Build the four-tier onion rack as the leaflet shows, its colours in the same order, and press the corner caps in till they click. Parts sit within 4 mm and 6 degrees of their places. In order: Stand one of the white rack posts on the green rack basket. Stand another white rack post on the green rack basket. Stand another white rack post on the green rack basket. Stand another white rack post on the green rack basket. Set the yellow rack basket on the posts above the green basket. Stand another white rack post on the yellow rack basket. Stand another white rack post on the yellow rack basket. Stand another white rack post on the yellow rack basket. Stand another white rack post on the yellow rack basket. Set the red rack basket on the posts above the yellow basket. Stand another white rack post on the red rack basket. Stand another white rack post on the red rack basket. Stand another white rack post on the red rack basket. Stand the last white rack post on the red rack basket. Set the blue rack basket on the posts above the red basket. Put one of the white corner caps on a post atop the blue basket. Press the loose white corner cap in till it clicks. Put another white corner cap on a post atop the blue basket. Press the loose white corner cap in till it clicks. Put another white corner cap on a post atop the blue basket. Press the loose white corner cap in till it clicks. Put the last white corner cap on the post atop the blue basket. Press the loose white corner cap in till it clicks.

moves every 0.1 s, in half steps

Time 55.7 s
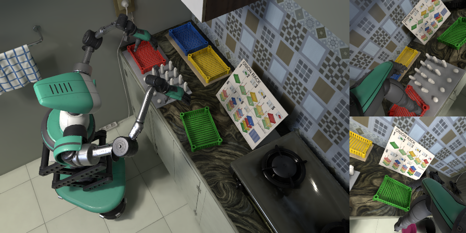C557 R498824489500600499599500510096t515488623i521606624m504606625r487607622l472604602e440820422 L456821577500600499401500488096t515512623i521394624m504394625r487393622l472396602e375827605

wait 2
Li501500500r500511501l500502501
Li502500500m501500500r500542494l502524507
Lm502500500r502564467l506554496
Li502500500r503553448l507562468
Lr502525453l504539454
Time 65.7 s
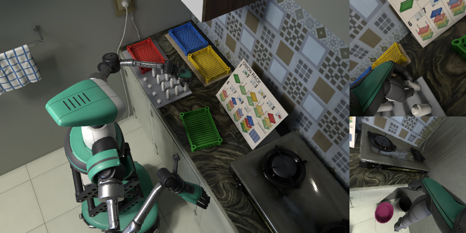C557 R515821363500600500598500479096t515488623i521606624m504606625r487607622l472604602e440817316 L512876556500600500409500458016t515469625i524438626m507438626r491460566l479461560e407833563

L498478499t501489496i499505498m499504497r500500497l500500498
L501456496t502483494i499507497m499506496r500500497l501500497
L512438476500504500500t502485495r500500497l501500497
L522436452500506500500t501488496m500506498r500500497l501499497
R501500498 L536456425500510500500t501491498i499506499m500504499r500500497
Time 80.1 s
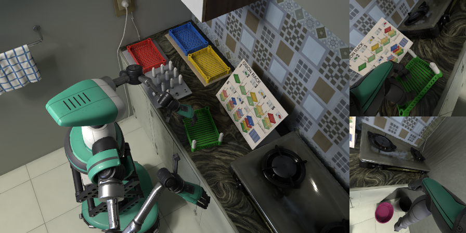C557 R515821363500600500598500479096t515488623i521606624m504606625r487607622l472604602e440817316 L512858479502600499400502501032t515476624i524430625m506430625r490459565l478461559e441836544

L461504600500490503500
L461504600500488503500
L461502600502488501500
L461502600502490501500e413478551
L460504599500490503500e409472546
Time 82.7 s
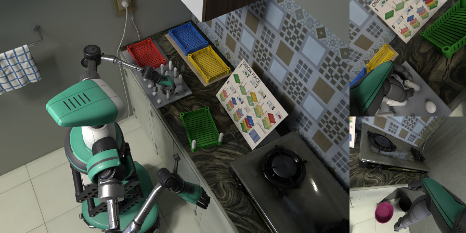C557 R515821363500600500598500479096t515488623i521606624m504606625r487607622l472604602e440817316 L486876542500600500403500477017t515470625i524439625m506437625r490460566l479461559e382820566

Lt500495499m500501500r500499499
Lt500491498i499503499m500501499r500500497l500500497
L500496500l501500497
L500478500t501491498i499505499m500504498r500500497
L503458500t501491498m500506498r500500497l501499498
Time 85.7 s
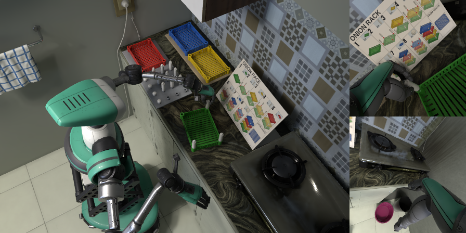C557 R515821363500600500598500479096t515488623i521606624m504606625r487607622l472604602e440817316 L544870519503600496402502479012t515467624i524440626m506438625r490458556l478458551e439837545

L500514500
hold
hold
hold
hold
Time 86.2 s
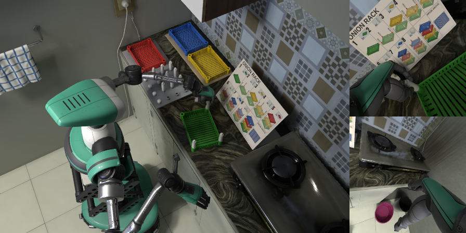C557 R515821363500600500598500479096t515488623i521606624m504606625r487607622l472604602e440817316 L544872519504600497402503479012t515467624i524440626m506438625r490458556l478458551e439838545

Lt500492497i499504498m500504498
Lt500499500i500500501m500501500
Lt500501500i500499500m500499500
Lt500501500i500498500m500498500
Lt500502500i500498499m500497500
Lt500502500i500497500m500497500
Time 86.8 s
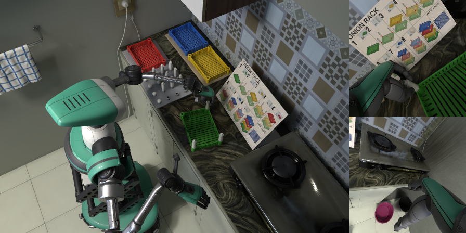C557 R515821363500600500598500479096t515488623i521606624m504606625r487607622l472604602e440817316 L544873519503600497402502479017t515469625i524438626m506436625r490458556l478458551e439838545

Lt500504500i500496500m500497500
Lt500503500m500499500r500501502l500501501
Lr500501506l500501503
hold
L500488500t500504500i500496500m501496500l501502506
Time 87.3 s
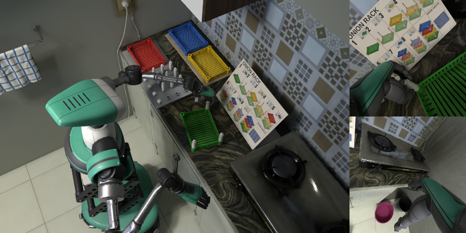C557 R515821363500600500598500479096t515488623i521606624m504606625r487607622l472604602e440817316 L544873519503600497402502479023t515472625i524434626m506434625r490459561l478459553e439838545

L500466500r500500502l501501503
L494442505t500504500r500500502l500500503
L486424517500498500500r500500502l500500502
L470434543502494501500r500500502l501501502
L451464570502488501500r500500502l501501502
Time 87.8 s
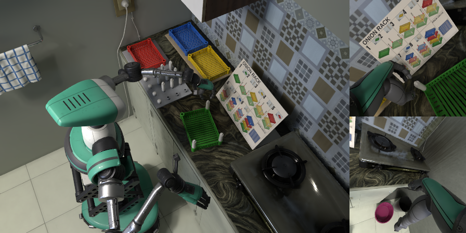C557 R515821363500600500598500479096t515488623i521606624m504606625r487607622l472604602e440817316 L541859523503600497403503477032t515477625i524430626m507430625r490459564l478461558e438833548

L437492586500486503500e437492551
L433504592500484503500r500500501
L436504592500484503500
L435504589500484503500
L435504589502484504500
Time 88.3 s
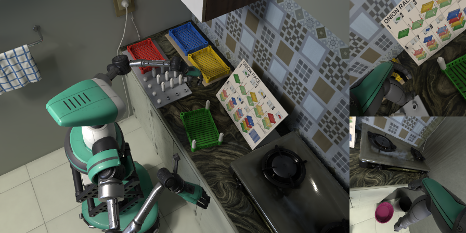C557 R515821363500600500598500479096t515488623i521606624m504606625r487607622l472604602e440818316 L523859546502600498407501463032t515477625i524430626m507430625r490459566l479461559e420832559

L434504590502484504500
L435504589502486504500
L439504587502486501500
L452510569502488501500e444478514
L467520543
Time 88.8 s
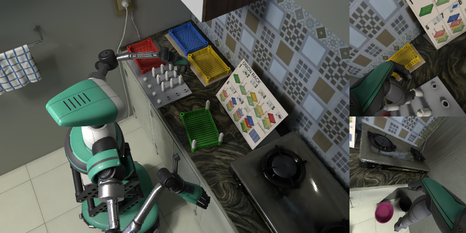C557 R515821363500600500598500479096t515488623i521606624m504606625r487607622l472604602e440817316 L507860568500600500413500451032t515477625i524430626m507430625r490459566l479461559e402828565

L485520521502496501500
hold
hold
hold
L498500499
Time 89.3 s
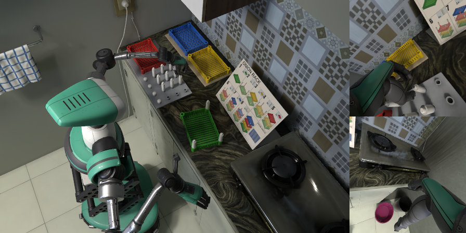C557 R515821363500600500598500479096t515488623i521606624m504606625r487607622l472604602e440817316 L505863570500600501413500450032t515477625i524430626m507430625r490459566l479461559e399827565

L498508499
L499522502
L500538500t500497500i499502500m500501500
L502548501t501491498i499505499m500504499r500500499l500499499
L500550500t500495500i500506500m500505500r500500501l500499500
